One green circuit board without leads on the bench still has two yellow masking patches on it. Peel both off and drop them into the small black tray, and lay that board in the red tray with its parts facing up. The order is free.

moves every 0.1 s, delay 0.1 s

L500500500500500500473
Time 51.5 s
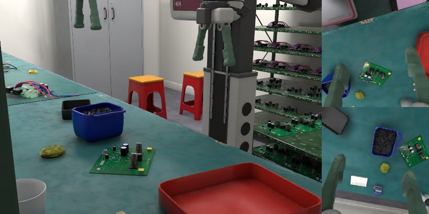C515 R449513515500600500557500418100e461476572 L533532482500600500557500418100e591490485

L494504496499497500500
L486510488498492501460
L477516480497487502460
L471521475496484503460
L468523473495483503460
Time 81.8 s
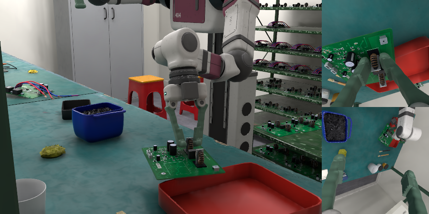C515 R450490513537577448544436437100e446486584 L519571436509594467597500526017e551537500

L537497460499488500500
L536497461499488500500
L529498469499490500500
L520498478499494500500
L510498489499497500500
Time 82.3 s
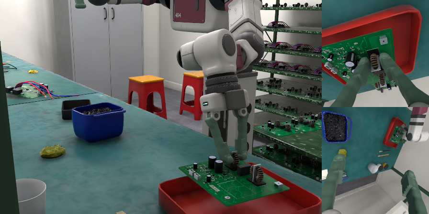C515 R451490513537577448544436437100e446486584 L537570417515594470589500546017e555524489

L502498497
hold
hold
hold
hold
L500513500
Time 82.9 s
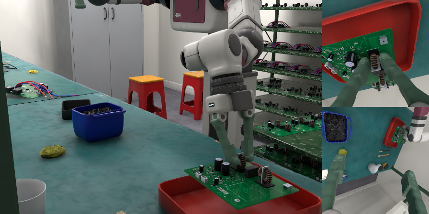C515 R450490513537577448544436437100e446486584 L539570415516594470588500547017e554522488

L500526500499501499500
L500529500
L499527500
L499518501
L500509501
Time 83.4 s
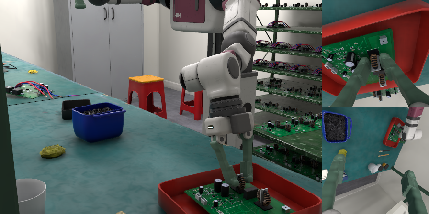C515 R450490513537577448544436437100e446486584 L539582415516594470589500546017e549524489

L500503500
L500501500500500501510
hold
L500500500500500500500
hold
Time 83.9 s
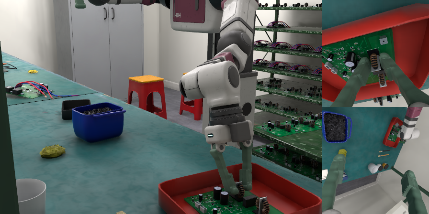C515 R450490513537577448544436437100e446486584 L539585415516594470589500546017e547523490

hold
hold
L500499501
L500494501
L501487500
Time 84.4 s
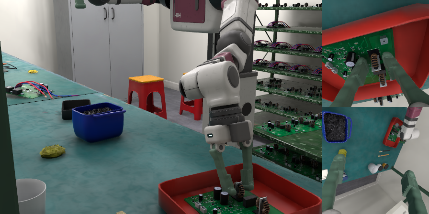C515 R450490513537577448544436437100e446486584 L539585415516594470589500546027e547523490

L500481500
L500478500500500500509
L500476500
L501475500500500500533
L501477500
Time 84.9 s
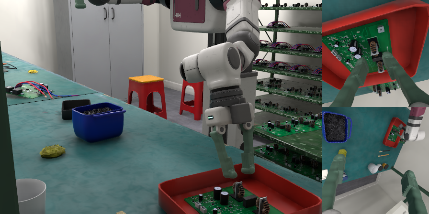C515 R450490513537577448544436437100e446486584 L539575415516594469589500546027e553523489

L500481501
L500489501
L500497500
hold
hold
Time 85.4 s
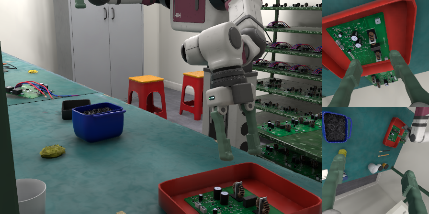C515 R450490513537577448544436437100e446486584 L539567415516594469589500546056e556522487

hold
hold
hold
hold
hold
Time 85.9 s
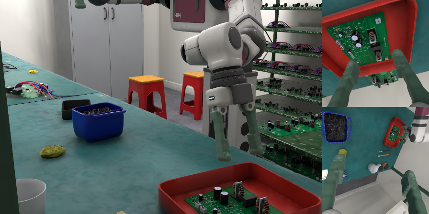C515 R450490513537577448544436437100e446486584 L539567415516594469589500546060e555522487

hold
hold
hold
hold
hold
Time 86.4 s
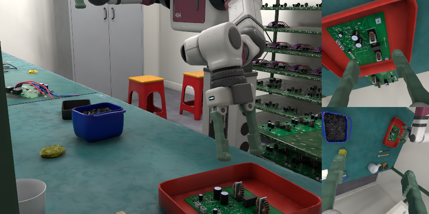C515 R450490513537577448544436437100e446486584 L539567415516594469589500546060e555522487

done
